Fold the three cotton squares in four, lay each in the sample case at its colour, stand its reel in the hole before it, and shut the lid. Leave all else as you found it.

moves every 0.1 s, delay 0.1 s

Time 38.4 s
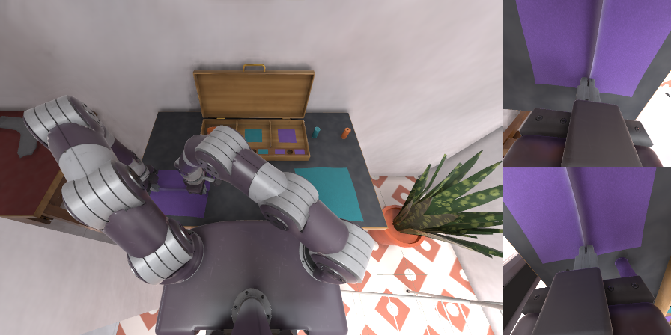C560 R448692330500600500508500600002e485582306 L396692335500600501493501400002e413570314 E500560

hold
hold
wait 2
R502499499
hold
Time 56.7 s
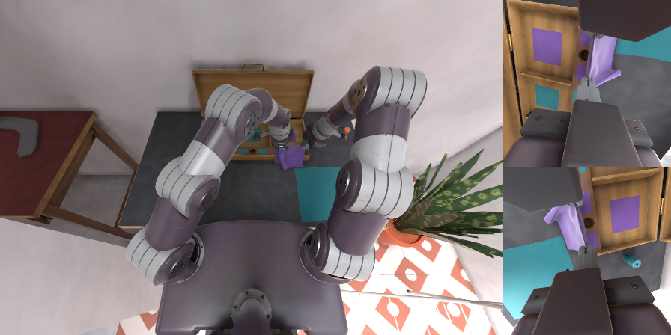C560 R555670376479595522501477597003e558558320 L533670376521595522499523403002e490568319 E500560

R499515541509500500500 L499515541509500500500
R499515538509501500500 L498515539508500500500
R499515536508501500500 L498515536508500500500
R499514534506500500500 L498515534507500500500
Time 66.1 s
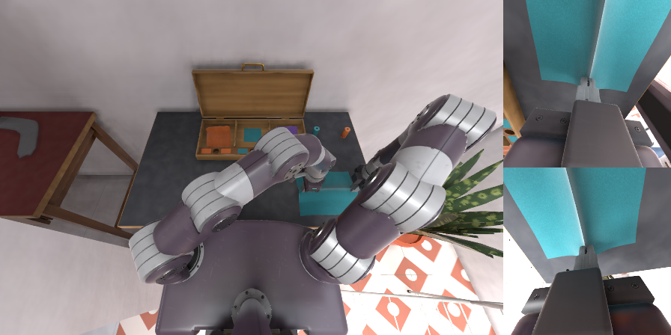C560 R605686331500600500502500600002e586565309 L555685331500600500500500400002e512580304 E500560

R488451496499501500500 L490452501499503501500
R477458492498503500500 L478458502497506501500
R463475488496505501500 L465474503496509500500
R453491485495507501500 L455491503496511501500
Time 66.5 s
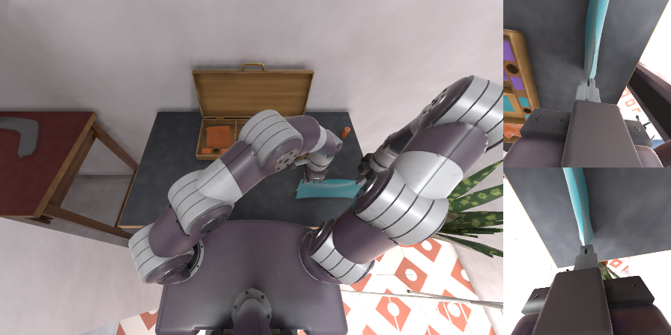C560 R600666330501600499504501600002e575550301 L551666332500600498495498400002e505566302 E500560

R448498483495508502500 L451498504496512501500
R446499482496508502500 L451499504495513502500
R446499482496508502500 L452499503495513502500
R446500482495508503500 L452499503496512502500
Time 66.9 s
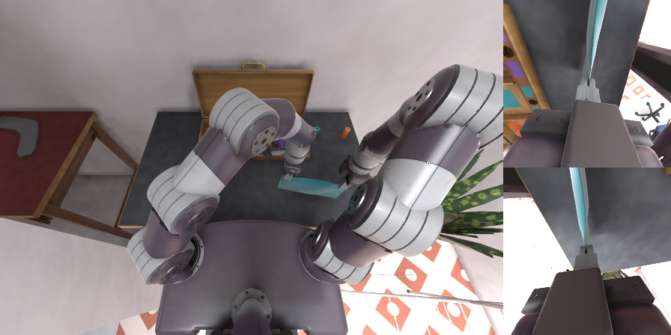C560 R580664323499600493515507599002e564545298 L531663334499600492477492403002e495558304 E500560

R446500482496508504500 L453500503496512502500
R447500483496508504500 L455500503496512502500
R446499484496508504500 L455500502496512503500
R445499484496508504500e476497501 L455500502496512503500
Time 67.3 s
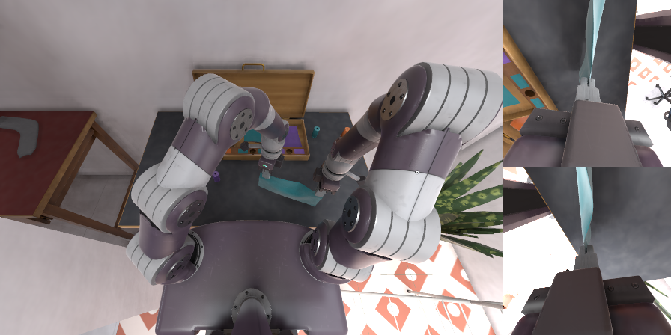C560 R557664316495599487526514595002e553543297 L511663336495599486460485410002e486555308 E500560

R445499484497508504500 L456499503496513503500
R445499484497508505500 L457499502497513503500
R445499484497508506500 L458500501497512503500
R446499484497508506500 L459500501497512503500
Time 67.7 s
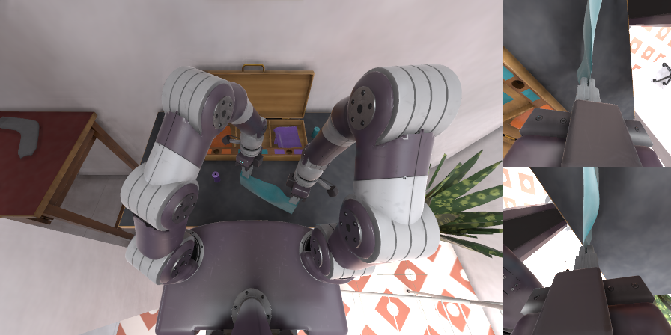C560 R533665309490598483537520591002e542543296 L492664337489598482444479420002e478553310 E500560

R450501487497508505500 L462502503497511503500
R457504491498507505500 L468505505498510503500
R481512503500504503500 L489513510500507502500
R507519515502503500500 L510520517502503499500
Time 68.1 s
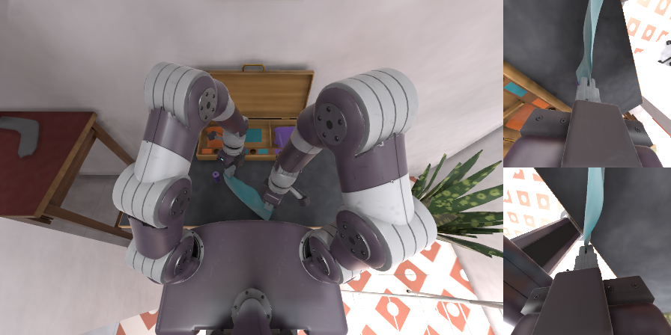C560 R512666304483597481546525585002e532545295 L476665339482596480433474431002e472553314 E500560

R522521522503505497500 L522523523505501496500
R527522525505509494500 L526523525507500494500
R525525524506514491500 L525525524507500493500
R523527521506516491500 L523527522508500492500
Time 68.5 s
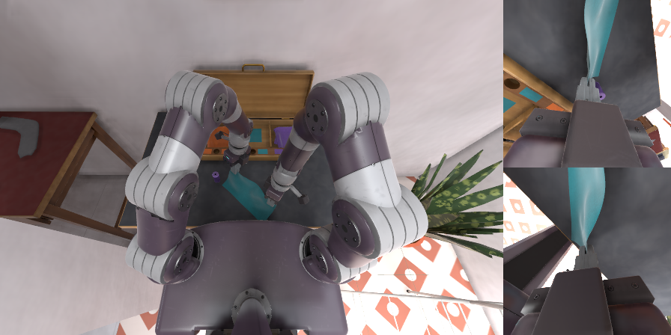C560 R519675313486598486554519582002e532552304 L483675348486598486430480431002e476562320 E500560

R520528519506513492500 L520528520508500492500
R518527517506509493500 L518527518507500493500
R516524514506505494500 L515524514506499495500
R512519510505502495500 L512519511505500496500
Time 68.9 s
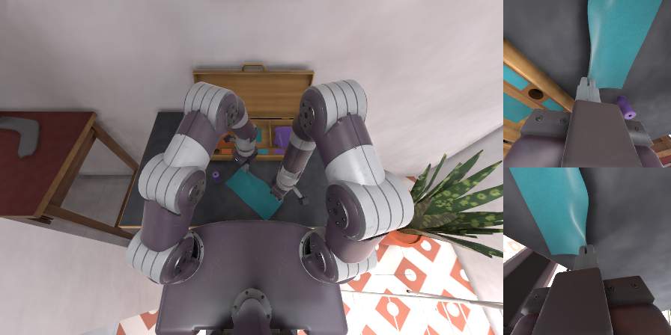C560 R528688322496600495570506571002e533561314 L493687357496600495429494430002e480571325 E500560

R506510505 L507510506503500497500
hold
R500500499 L500500499
hold
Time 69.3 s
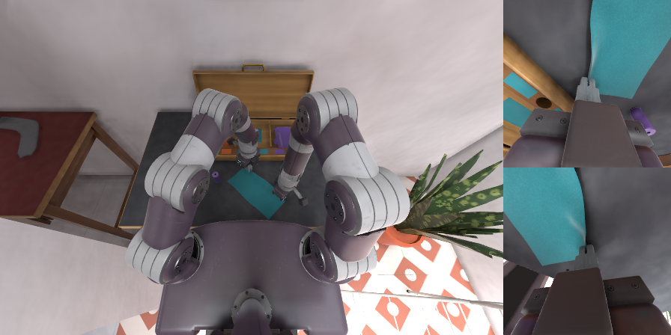C560 R531693325500600499571501570002e533566316 L496693360500600499429499430002e481576327 E500560

hold
hold
hold
L500499500
R500500499
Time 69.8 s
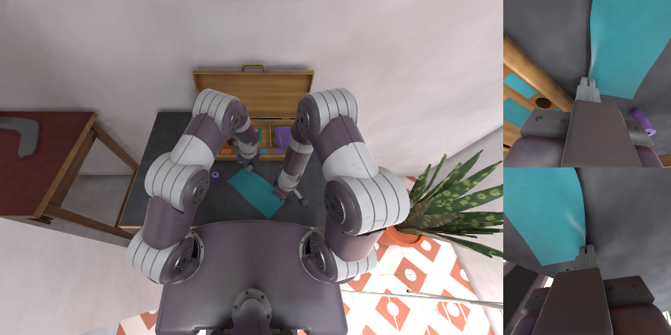C560 R531693325500600500571500570002e533567316 L496693360500600499429499430002e481576327 E500560

hold
R500499499
hold
R500499499500500500524 L500499499500500500524
R500498499 L500498499
